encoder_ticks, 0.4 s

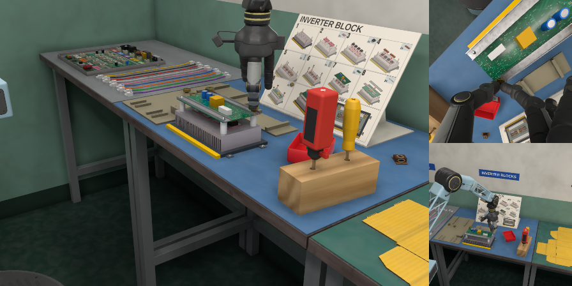R joints 36 38 7 94 -5 49 -70, 664 -367 114, 0 1 -100, 74 68 0, 0, tips 0 -13 175, 30 127 155, 0 9 176, -30 111 168. Torso joints 460. Base. Camera -87 -1140 457, 58 71 -40, 78 -63 0
2461,2475,2126,3121,1990,2604,1252,0,0,-13,175,30,127,155,0,9,176,-30,111,168,460,0,0,2048

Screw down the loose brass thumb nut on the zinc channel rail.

2371,2481,1998,3121,2094,2596,1688,0,0,-12,175,30,127,155,0,10,178,-30,113,167,460,0,0,2048
